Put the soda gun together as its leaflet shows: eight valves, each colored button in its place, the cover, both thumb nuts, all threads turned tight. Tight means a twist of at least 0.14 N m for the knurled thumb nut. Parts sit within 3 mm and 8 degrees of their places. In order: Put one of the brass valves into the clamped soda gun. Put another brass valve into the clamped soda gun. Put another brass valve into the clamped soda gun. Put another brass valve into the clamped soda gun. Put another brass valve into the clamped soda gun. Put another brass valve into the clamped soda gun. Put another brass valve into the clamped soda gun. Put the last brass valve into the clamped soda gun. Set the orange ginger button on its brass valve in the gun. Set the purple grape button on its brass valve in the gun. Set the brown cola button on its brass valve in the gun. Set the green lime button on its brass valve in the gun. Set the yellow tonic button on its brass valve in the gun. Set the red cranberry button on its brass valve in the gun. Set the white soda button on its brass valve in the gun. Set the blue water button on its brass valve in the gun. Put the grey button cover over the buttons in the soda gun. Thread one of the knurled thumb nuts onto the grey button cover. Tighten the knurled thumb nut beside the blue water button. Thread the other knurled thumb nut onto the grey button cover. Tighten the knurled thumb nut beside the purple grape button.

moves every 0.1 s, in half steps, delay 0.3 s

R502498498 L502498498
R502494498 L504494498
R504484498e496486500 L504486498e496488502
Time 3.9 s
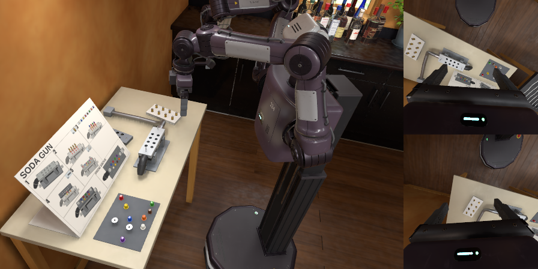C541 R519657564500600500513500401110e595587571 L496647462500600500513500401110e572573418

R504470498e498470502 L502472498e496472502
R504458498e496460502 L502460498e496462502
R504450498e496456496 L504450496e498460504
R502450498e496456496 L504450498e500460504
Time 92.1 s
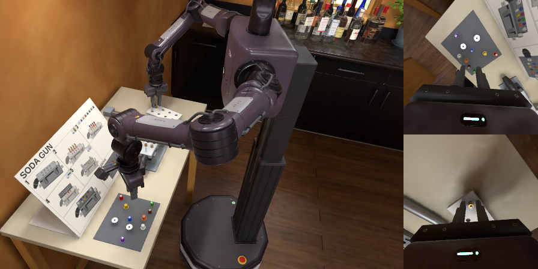C541 R461729569500600499585500553024e507614607 L460698404500600500447500585025e517598367

hold
hold
hold
hold
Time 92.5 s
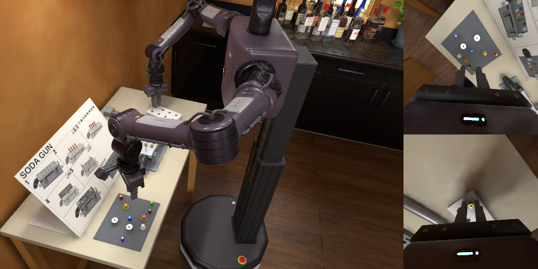C541 R461729569500600499585501553011e507614607 L461698404500600500447500585025e517598367

hold
R502478500
R502454500
R502428498
R503410492
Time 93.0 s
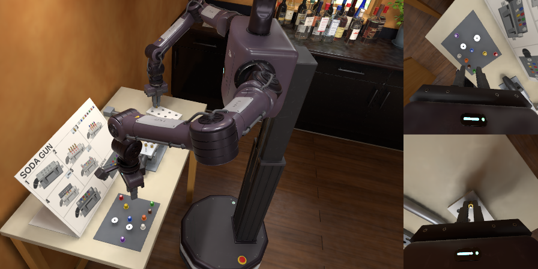C541 R461729569500600500585501553011e507614607 L460698404500600500447500585025e517598367

R504408480
R505422465
R503446447
R504470431
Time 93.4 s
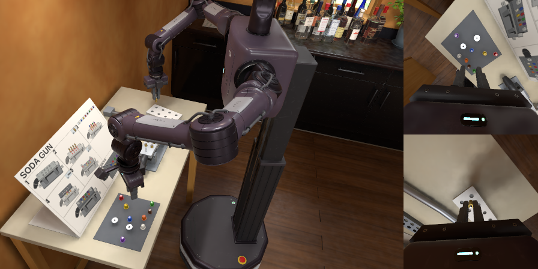C541 R461714569499600499585501553011e512609610 L460698404500600500447500585025e517598367

R507488415e443488463
R507496401e431492450
R507498397e429494442
R509498397
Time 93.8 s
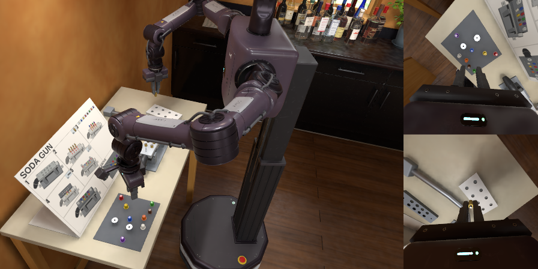C541 R462701555499600500585501553011e506605606 L460698404500600500447500585025e517598367

R509498397
R509500399
R507498399
R507498401e448502414
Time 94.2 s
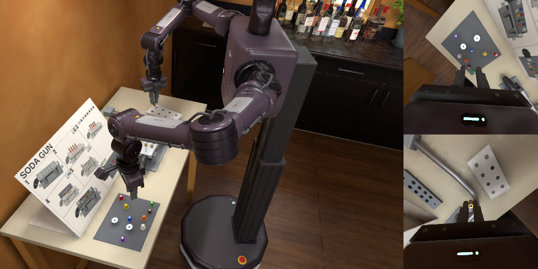C541 R463701535499600500585500553011e494605596 L460698404500600500447500585025e517598367

R508498409e456486412
R507500419500500500500e465482417
R505512441
R503524466
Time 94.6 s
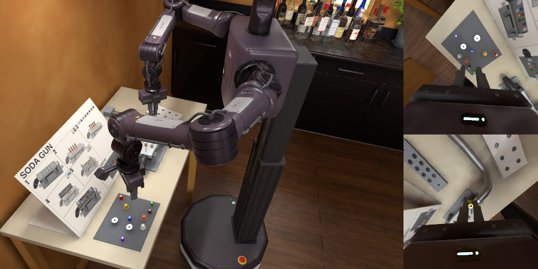C541 R464701510500600500585500553011e479605574 L460698404500600500447500585025e517598367

R503528488
R502524500
R504514504
R502504502
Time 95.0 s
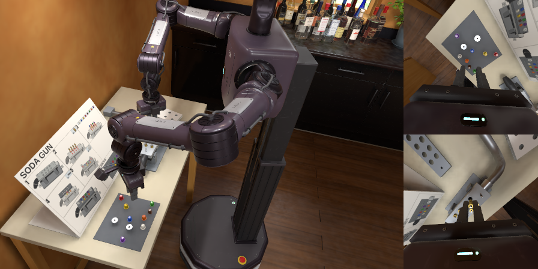C541 R465704498500600500585500553011e476605565 L461698403500600500447500585025e517598367

hold
hold
hold
hold
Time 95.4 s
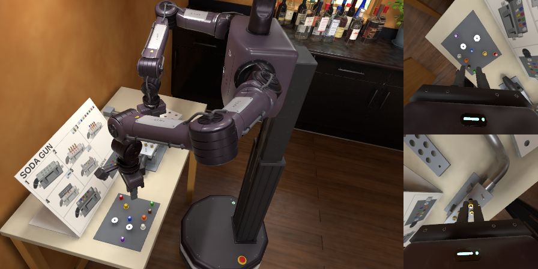C541 R465708498500600500585500553011e476607564 L460698404500600500447500585025e517598367

hold
hold
hold
R502498504
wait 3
R502506502
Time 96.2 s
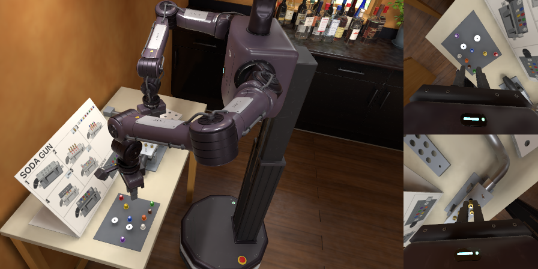C541 R465708498500600500585500553011e476607564 L460698404500600500447500585025e517598367

R504514502
R504520502
R502522502
R502518502
R502512502
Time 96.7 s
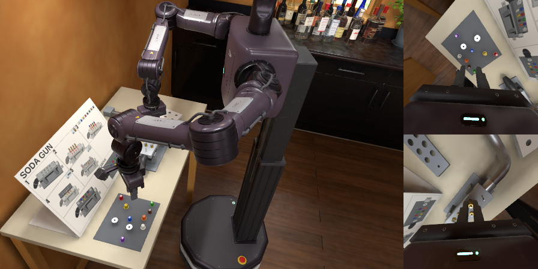C541 R465710498500600500585500553011e476608564 L460698404500600500447500585025e517598367

R502506502
hold
hold
R502500502500500500510
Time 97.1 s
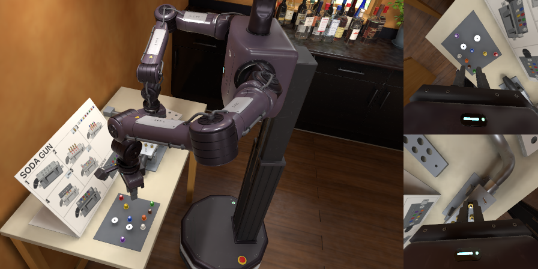C541 R465714498500600500585500553011e476611563 L460698404500600500447500585025e517598367

R502500502500500500508
hold
hold
hold
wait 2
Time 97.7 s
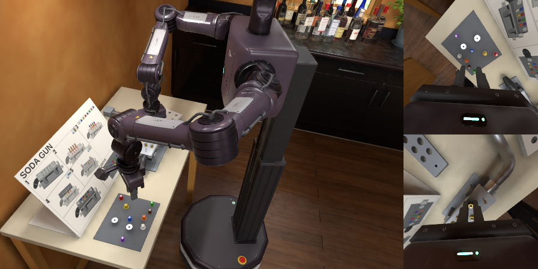C541 R465714498500600500585500553021e475611563 L460698404500600500447500585025e517598367

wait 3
R500478504 L512510503500502500500
R497458506500500500540 L524524502500504500500e507518493
R485454515500496500540 L532546501500506500500e505532493
R472462529500490500540 L532564501500510500500e505542492
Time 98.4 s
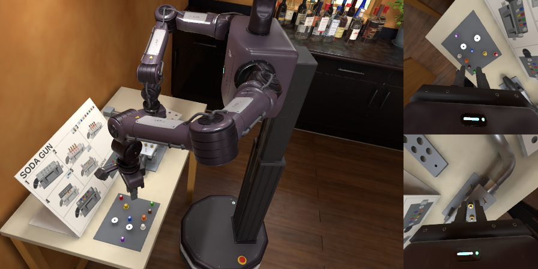C541 R465713498500600500585500553019e475611563 L461699404500600500447500585025e517598367

R448472549500480500540 L524574502500510502500e496546498
R431484564500470500539 L516576503498510500500e486542503
R422486571500466500500e512476525 L508568503500508500500e483532512
R422486571500464500500e510476517 L502554502500506500500
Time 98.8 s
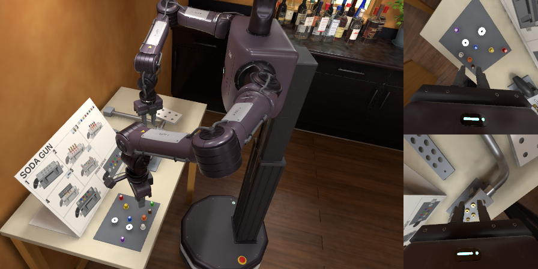C541 R458704504500600500580500560044e477604569 L467713403500600500453500588025e519607365

R422484571500464500500e507480511 L502536500500506502500
R426486569500464500500e502488502 L504522502
R431484562500468502500e500488496 L504510502
R443488555500472502500
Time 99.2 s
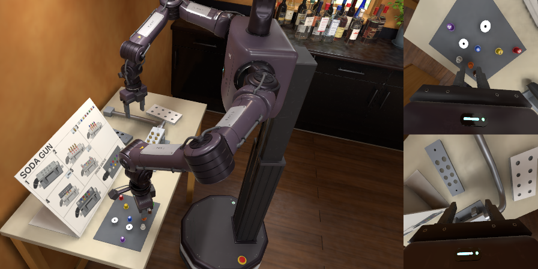C541 R442701518500600500564500577069e479600573 L468725404501600500458500591025e516611366

R457492540500480500500
R474494524500488500500
R489496513500494502500
hold
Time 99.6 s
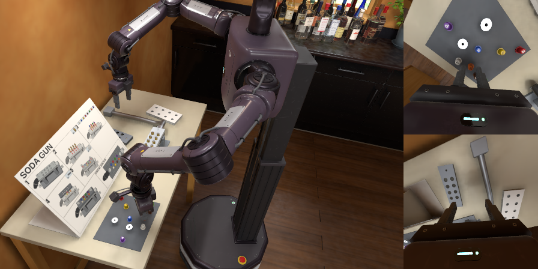C541 R426699531500600500543500590069e480597573 L468727404500600500459500591025e515612367

hold
R504500500500500500500
hold
hold
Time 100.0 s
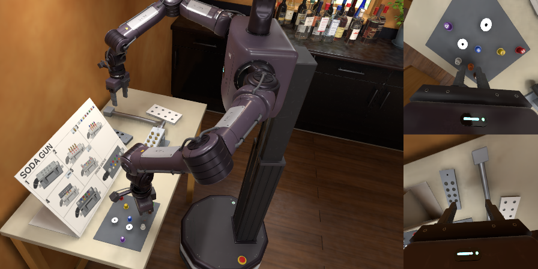C541 R425698533500600500541500591069e480597573 L468727404500600500459500591025e515612367

L500498502
hold
hold
hold
